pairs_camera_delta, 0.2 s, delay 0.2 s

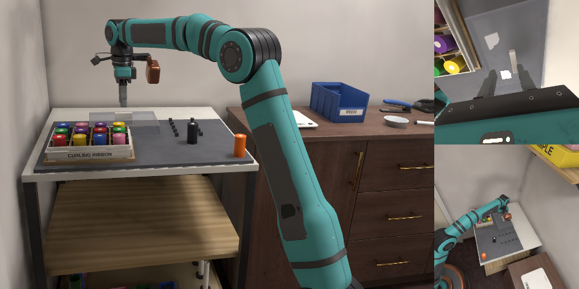R -319 -148 1360, -6 93 35, -30 -35 89, 44. Camera 481, 6 -93 -35

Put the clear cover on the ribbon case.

position x=-4 y=+9 z=+24 rotation rx=-0.2 ry=+1.1 rz=+0.6
